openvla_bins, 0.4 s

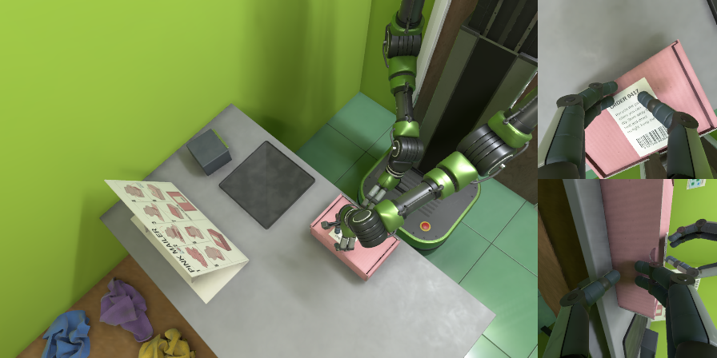R 319 100 1321, -55 82 17, -39 -8 -92, 19, tips 0 -19 145, 12 18 146, -12 17 146. L 214 178 1238, -11 52 85, -12 -86 50, 29, tips 0 23 145, 12 -21 147, -12 -26 147. Base. Camera 1304, -12 -43 -90

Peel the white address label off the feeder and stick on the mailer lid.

128 128 128 128 128 128 40 128 128 128 128 128 128 128 129 129 135 121 129 128 128 128 89 128 129 128 128 128 128 128 130 128 128 128 128
